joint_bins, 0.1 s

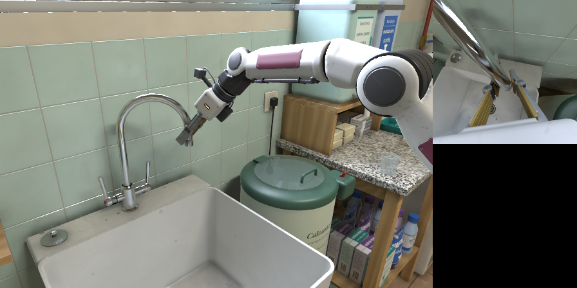R joints 0 43 56 22 46 -35, 817 79 540, 58 27 -77, 42 -91 0, 24. Camera 118 549 877, 70 -59 -40, -64 -77 0

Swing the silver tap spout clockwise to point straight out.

128 128 127 128 129 128 30
